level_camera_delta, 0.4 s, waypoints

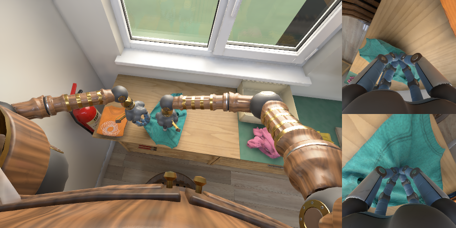R -30 923 406, -6 100 1, -99 -6 16, 5, tips 0 -12 179, 12 0 181, 0 12 181, -10 -3 179. L -162 872 414, 30 95 -5, -94 31 16, 2, tips 0 11 180, 11 -2 180, 1 -11 181, -14 -1 180. Base. Camera 1790, 0 88 47, 100 0 0

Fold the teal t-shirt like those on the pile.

R507467499501500503495t500527481i458500468m500458467r537503470 L500500500500500500498t500471480i461502468m499540468r541501469
